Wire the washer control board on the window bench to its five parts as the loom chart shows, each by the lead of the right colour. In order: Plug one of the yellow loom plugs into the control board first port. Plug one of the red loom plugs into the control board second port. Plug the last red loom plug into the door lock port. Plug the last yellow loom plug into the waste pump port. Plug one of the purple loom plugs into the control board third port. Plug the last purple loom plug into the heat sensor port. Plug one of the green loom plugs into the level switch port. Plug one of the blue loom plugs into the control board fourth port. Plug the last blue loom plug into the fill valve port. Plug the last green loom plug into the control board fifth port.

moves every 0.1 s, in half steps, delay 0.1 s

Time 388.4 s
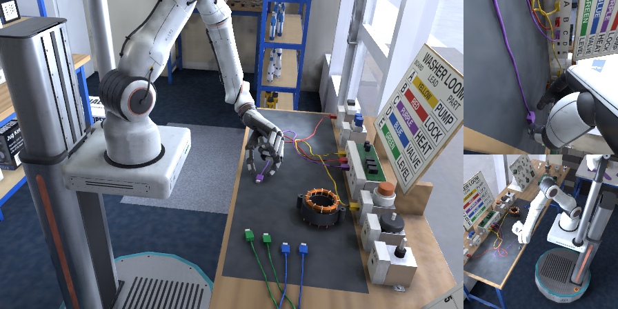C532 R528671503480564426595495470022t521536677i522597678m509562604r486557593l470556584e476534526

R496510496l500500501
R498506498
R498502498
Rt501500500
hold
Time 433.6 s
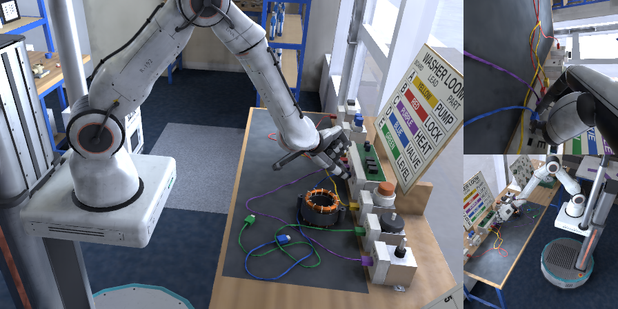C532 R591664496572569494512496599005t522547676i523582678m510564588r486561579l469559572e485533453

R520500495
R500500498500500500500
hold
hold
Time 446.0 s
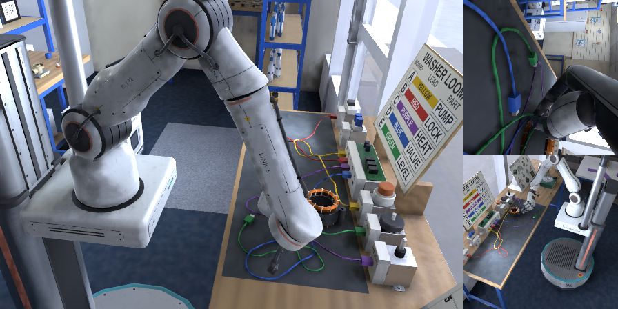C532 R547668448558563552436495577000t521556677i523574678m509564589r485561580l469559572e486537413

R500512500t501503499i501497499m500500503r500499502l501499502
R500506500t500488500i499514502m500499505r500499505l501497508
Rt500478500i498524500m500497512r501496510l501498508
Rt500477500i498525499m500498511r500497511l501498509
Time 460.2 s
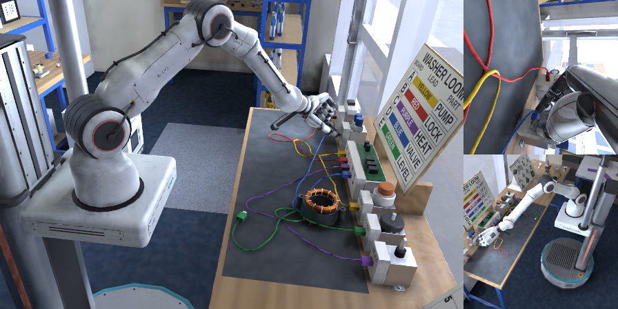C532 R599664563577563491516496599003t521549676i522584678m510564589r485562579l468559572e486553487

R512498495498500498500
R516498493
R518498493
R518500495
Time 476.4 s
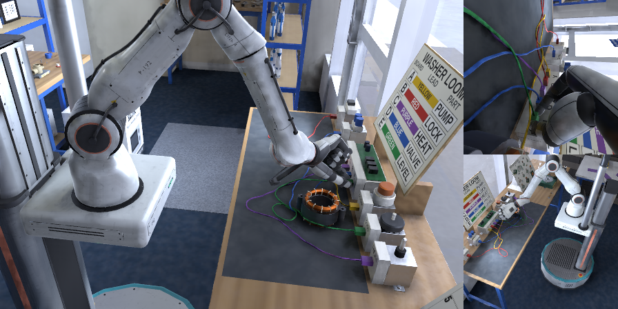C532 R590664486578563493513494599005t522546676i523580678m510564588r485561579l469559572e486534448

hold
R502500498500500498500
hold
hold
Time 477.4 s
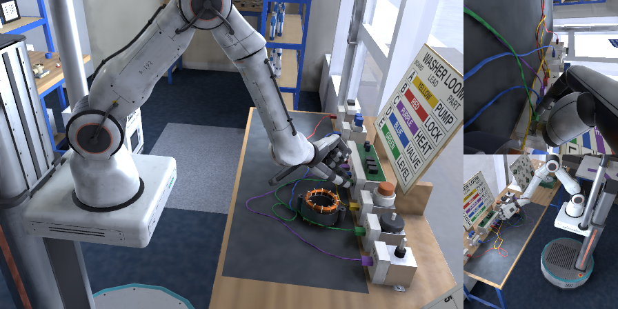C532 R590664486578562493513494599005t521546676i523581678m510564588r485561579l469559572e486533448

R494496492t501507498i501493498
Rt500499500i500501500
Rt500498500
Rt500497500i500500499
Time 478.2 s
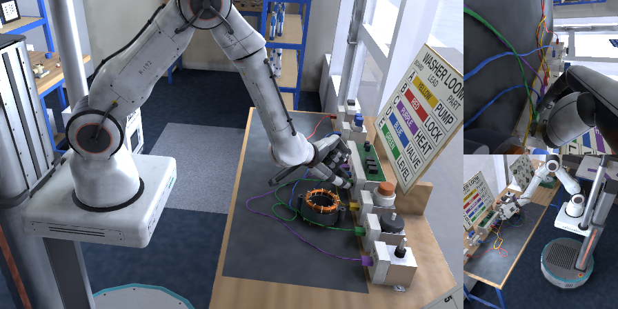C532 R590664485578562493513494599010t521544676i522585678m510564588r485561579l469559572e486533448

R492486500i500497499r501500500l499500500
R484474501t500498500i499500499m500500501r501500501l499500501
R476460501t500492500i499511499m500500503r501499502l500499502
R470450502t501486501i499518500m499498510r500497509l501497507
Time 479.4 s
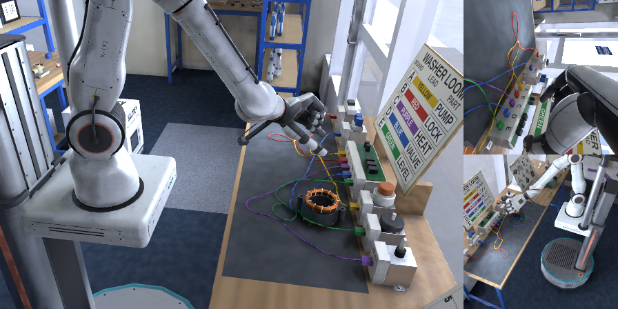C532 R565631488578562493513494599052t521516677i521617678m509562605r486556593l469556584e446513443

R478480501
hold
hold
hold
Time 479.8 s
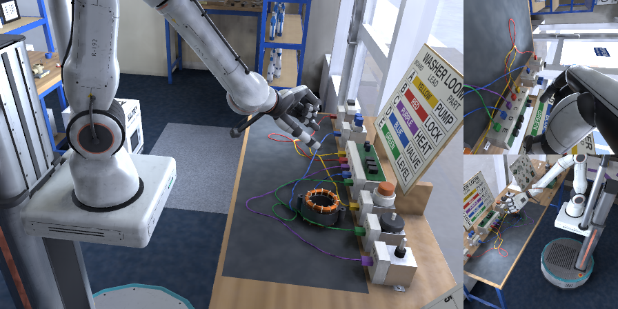C532 R563628489578562493513494599052t521516677i521617678m509562605r486557594l469556584e442512442

hold
hold
hold
hold
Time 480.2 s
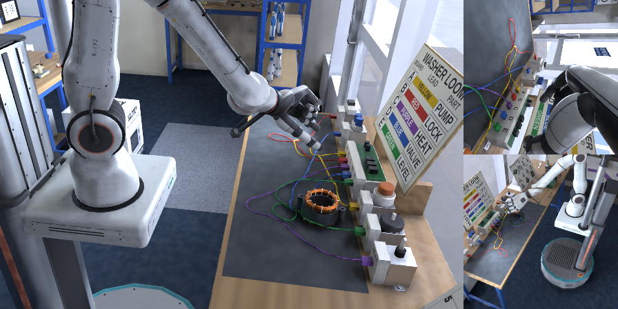C532 R563628489578562493513494599052t521516677i521617678m509562605r486557594l469556584e442512442

hold
hold
hold
hold
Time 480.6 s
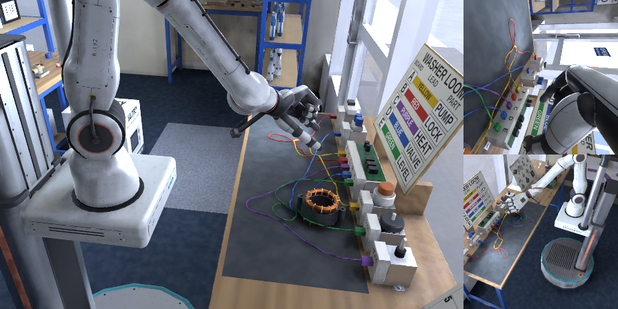C532 R563628489578562493513494599052t521516677i521617678m509562605r486557594l469556584e442512443

done
